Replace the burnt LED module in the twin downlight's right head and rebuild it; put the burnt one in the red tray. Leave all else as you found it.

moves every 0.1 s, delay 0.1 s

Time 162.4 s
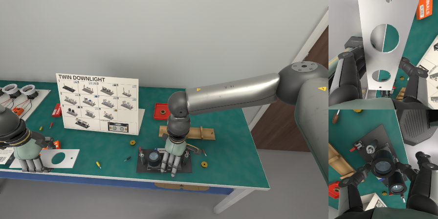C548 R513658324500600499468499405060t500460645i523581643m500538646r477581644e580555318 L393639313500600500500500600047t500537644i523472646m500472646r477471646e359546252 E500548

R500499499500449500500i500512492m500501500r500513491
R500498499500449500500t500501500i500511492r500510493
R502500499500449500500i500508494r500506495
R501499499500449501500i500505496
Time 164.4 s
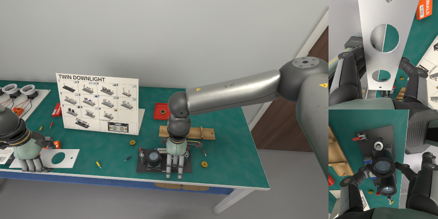C548 R513658324500600500482500402050t500465645i523589639m500533646r477591638e579553318 L393639313500600500500500600047t500537644i523472646m500472646r477471646e359547252 E500548

R502499499500549500500t500509498i500496502m500487497r500496502
R501500499500530500500t500503500i500501500m500495500r500502499
Rt500499500i500503498m500500501r500505498
Ri500503498m500501500r500504498
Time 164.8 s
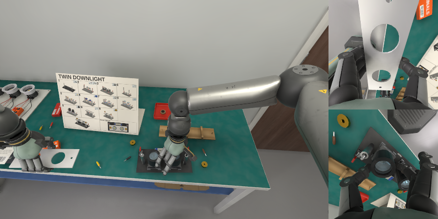C548 R513657324500600500427500432051t500465645i523584642m500534647r477586641e581557318 L393639313500600500500500600047t500537644i523472646m500472646r477471646e358547252 E500548

R501499498501495500500t500499500
R501499498501478500500t500499500r500502498
R501499499500460500500t500496500m500502500r500502499
R501499499500450500500t500493500i500505497m500506500r500505496e494487502
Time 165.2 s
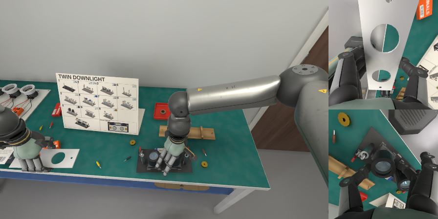C548 R513657324500600500436500423055t500463645i523587640m500535647r477587641e580557318 L393639313500600500500500600047t500537644i523472646m500472646r477471646e358547252 E500548

R501500499500449500500i500509494r500511491
R500499500500449500500t500497500i500511493m500503500r500509493
R500499499500449500500i500510493r500510492
R501499499500449500500i500507495e495486502
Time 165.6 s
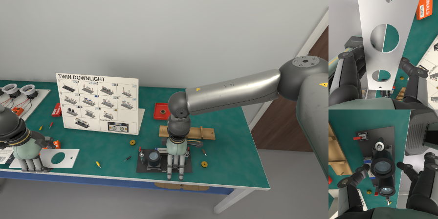C548 R513657324500600500505500400065t500457645i523595635m500540647r477596635e578551318 L393639313500600500500500600047t500537644i523472646m500472646r477471646e358547252 E500548

R501499499500449500500r500504496
R501499500500449500500i500502498
R501500498500453500500t500502500m500498500r500502499
R501499499500469500500t500505500m500495500
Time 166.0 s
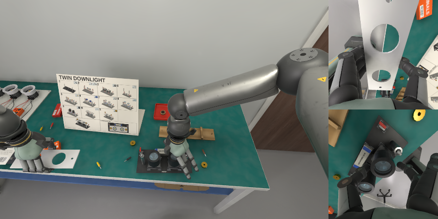C548 R513659324500600500572499431065t500458645i523602630m500540647r477601630e576547319 L393640313500600500500500600047t500537644i523472646m500472646r477471646e358547252 E500548

R501499499500488501500
Rt500505500m500495500
Rt500505500m500495500
Rt500505500m500495500
